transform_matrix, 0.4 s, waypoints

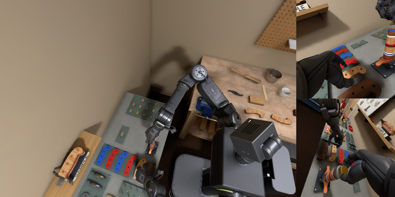R 457 -40 182, -3 -3 -100, 59 81 -5, 19, tips 10 25 104, 21 55 105, 5 58 104, -8 34 52, -17 33 47. L 474 123 83, 0 -40 -92, -99 12 -5, 24, tips 13 -14 104, 13 -64 106, 6 -36 62, -8 -34 55, -18 -33 50. Base. Camera 409 236 1122, 14 -50 -86, -97 -25 -1
right matrix: -0.810 0.586 -0.033 0.457 0.586 0.809 -0.032 -0.040 0.008 -0.046 -0.999 0.182; gripper: 0.019; thumb: 0.010 0.025 0.104; index: 0.021 0.055 0.105; middle: 0.005 0.058 0.104; ring: -0.008 0.034 0.052; little: -0.017 0.033 0.047
left matrix: -0.134 -0.991 -0.002 0.474 -0.908 0.123 -0.401 0.123 0.398 -0.052 -0.916 0.083; gripper: 0.024; thumb: 0.013 -0.014 0.104; index: 0.013 -0.064 0.106; middle: 0.006 -0.036 0.062; ring: -0.008 -0.034 0.055; little: -0.018 -0.033 0.050
base: 0.000 0.000 0.000

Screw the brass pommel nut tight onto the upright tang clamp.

right matrix: 0.143 0.989 -0.028 0.457 0.990 -0.143 -0.008 -0.038 -0.012 -0.027 -1.000 0.183; gripper: 0.004; thumb: 0.016 0.045 0.097; index: 0.018 0.043 0.101; middle: 0.005 0.051 0.102; ring: -0.008 0.034 0.049; little: -0.018 0.034 0.044
left matrix: -0.133 -0.991 -0.002 0.475 -0.907 0.123 -0.402 0.123 0.399 -0.052 -0.916 0.083; index: 0.013 -0.065 0.106
